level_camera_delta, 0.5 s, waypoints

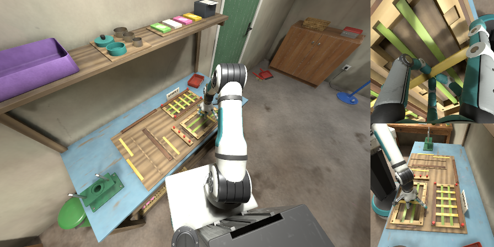R 163 828 672, 0 100 -1, -72 0 -69, 16, tips 0 -17 133, 102 -33 138, 9 13 133, -9 13 132, -107 -35 135. Base. Camera 881, 0 82 58, 100 0 0

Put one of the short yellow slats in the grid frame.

R500508499500500500485t500502498i500500500m499498499r500497498l500500500 B500500500
